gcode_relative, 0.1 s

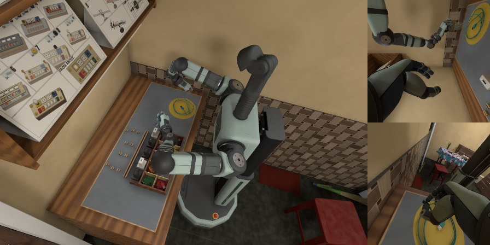R 311 -476 115, -21 -39 -90, -90 44 2, 2, tips 14 28 91, 16 46 92, 5 38 53, -8 36 47. L 441 -67 246, 65 -40 -65, 12 89 -43, 32, tips 13 -17 104, 20 -62 105, 5 -62 106, -8 -34 55. Base. Camera 291 626 1224, 1 -59 -81, -98 -15 10

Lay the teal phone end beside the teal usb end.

T1 G91 G1 X8.7 Y1.7 Z-12.1 A1.3 B-0.4 C0.6 S0.0
T2 G91 G1 X0.0 Y-0.3 Z0.0
